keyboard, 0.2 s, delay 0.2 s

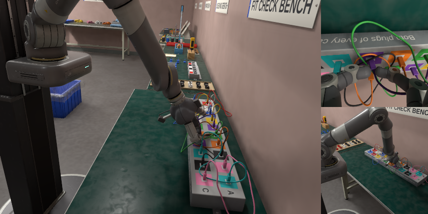R 178 453 797, 55 83 8, 8 -15 99, 7, tips 0 -19 158, 30 125 157, 0 12 160, -30 125 157. Base. Camera 1280, 2 39 92, 100 -6 0

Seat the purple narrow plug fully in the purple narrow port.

> x7 thumb 0 15 -9 index 0 -6 5 middle 0 -20 -16 ring 0 -5 5
